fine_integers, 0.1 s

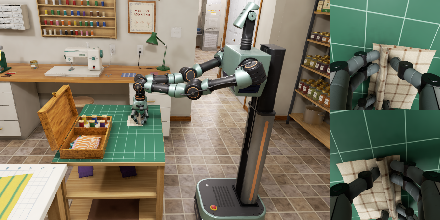R 664 -52 877, 1 1 -100, -100 8 -1, 15, tips 0 -16 145, 12 17 146, -12 16 146. L 661 47 877, 1 -1 -100, 99 11 1, 16, tips 0 17 145, 12 -16 146, -12 -16 146. Base. Camera 594 1492 1582, -5 -92 -40, -100 4 3
66445,-5234,87717,-21204,22988,-15,1529,0,-1606,14539,1151,1653,14599,-1152,1613,14617,66120,4697,87719,20813,23354,58,1592,0,1690,14524,1152,-1600,14618,-1151,-1625,14636,0,0,0

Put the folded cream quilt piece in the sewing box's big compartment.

66113,-5192,87676,-21239,22993,4,750,0,-1112,14539,1151,1309,14599,-1151,1213,14617,65805,4658,87585,20828,23350,64,852,0,1295,14524,1152,-1202,14617,-1152,-1184,14642,-12,-2,0
